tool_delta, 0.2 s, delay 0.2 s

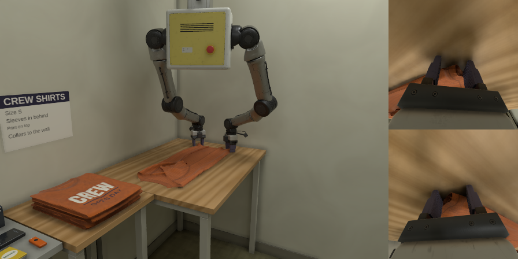R 243 507 1716, 0 100 0, 30 0 -95, 52. L 29 507 1830, 0 100 0, 95 0 31, 49. Base. Camera 1302, 0 21 98, 100 -1 0

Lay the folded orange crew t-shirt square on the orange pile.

R497497501500500500488 L496504501500500500492 B500500500
